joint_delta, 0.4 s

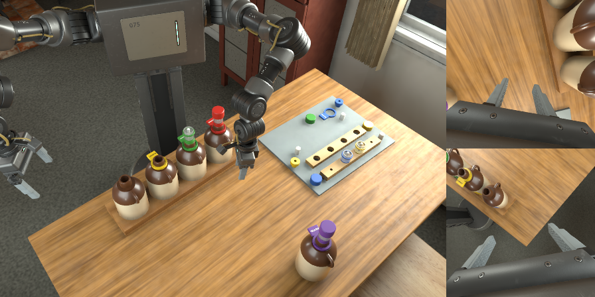R joints 127 39 -132 73 -69 42 -131, 602 -394 389, 6 25 -97, 97 -26 0, 110. L joints 105 21 -127 90 -53 17 -117, 569 188 177, -1 -10 -100, -99 12 0, 51. Torso joints 760. Base. Camera 1334 -84 1234, -63 17 -76, 26 96 0

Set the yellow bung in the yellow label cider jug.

R501500500500500500500500 L466639498532469425513500 B500500500
